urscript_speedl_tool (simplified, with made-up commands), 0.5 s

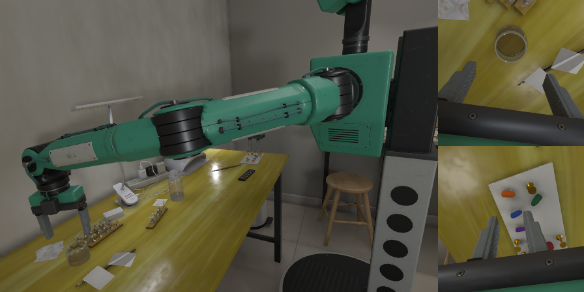R 167 413 1248, 0 100 0, -85 0 52, 32. L -434 371 542, 1 100 -1, 100 -1 9, 88. Base. Camera 1234, -2 29 96, 100 7 0

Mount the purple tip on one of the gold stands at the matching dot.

right: speedl(in_tool([-0.082, 0.018, 0.039, 0.00, 0.00, -0.02]), a=5)
right: rq_move(182)
left: speedl(in_tool([0.000, 0.000, 0.000, 0.00, 0.00, 0.00]), a=5)
left: rq_move(51)
set_base([0.000, 0.000, 0.000])
